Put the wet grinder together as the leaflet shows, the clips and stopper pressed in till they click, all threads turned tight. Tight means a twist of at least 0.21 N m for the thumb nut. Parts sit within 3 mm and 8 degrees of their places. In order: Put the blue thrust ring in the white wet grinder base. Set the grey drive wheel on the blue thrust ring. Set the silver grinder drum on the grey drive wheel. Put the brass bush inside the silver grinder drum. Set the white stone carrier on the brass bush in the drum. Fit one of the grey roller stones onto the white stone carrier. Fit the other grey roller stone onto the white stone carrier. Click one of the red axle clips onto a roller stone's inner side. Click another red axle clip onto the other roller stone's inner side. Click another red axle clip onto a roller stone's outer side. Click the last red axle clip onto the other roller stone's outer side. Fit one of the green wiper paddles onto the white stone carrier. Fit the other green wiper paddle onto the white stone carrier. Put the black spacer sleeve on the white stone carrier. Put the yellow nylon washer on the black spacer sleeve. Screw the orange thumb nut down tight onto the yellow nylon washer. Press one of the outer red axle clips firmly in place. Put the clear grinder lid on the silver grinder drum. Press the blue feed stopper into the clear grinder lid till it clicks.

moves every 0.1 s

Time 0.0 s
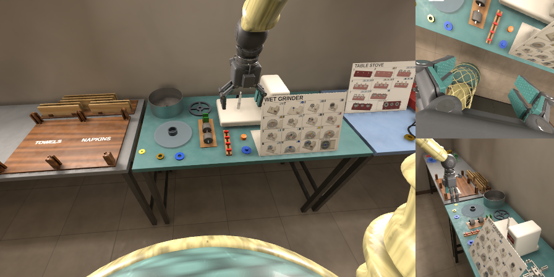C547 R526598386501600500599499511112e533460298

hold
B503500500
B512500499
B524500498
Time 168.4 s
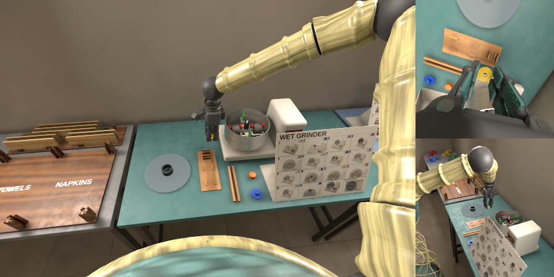C547 R504645397500600500486500599029e591521353

R551479531e539499483
R551480531e536501484
R551483532e533504485
R552488532e530507487
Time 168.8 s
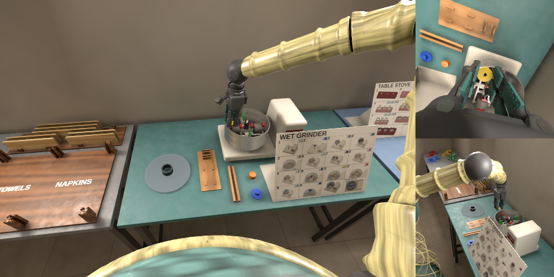C547 R526637411499600499486500599029e607522346

R550496530e526510490
R546506528501500499500e520513495
R535514521
R520516513
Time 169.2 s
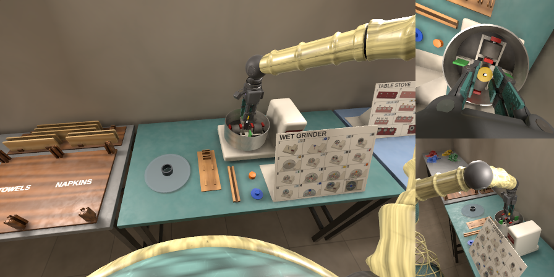C547 R543640421500600500486500599029e616528343

R508512506
hold
R499500499
hold
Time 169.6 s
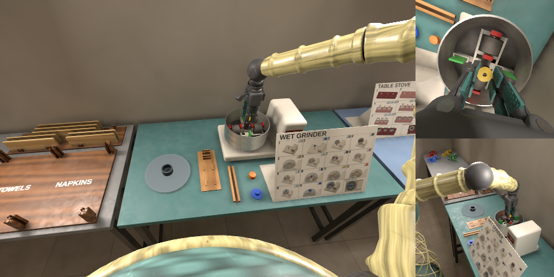C547 R545642422500600500486500599029e617529344

hold
hold
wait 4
R499501500
R499503500
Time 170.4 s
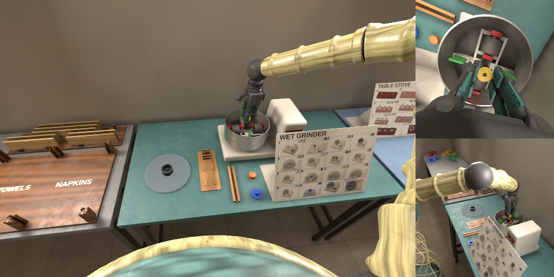C547 R544642422500600500486500599029e617529344

R499504500
R500505500
R500505500
R500505499
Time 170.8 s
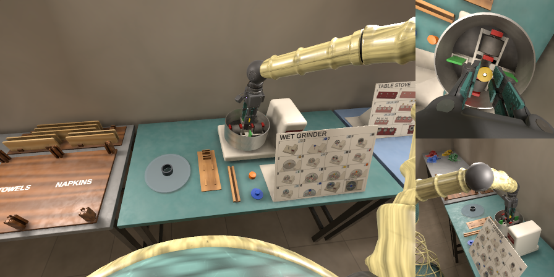C547 R545645422500600500486500599029e616530344

R499504499
R499505499
R500505500
R500505500
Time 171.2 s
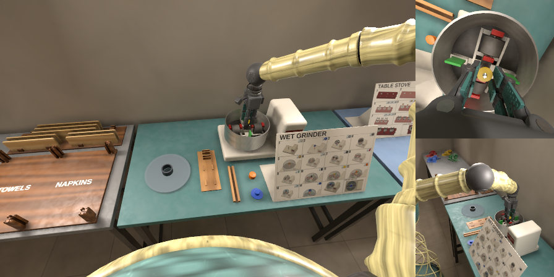C547 R545647422500600500486500599029e616531345

R500504500
hold
R499501499
hold
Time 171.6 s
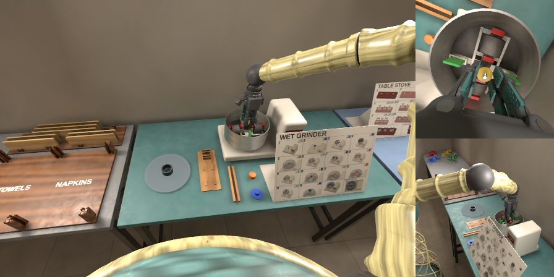C547 R545648422500600500486500599029e616531345

hold
R500500500500500500517
hold
hold
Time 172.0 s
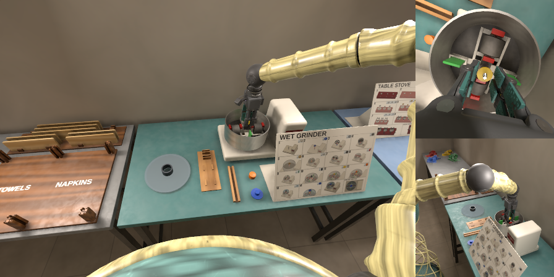C547 R545648422500600500486500599043e616531345

hold
hold
R499493500e503500498
R499485500
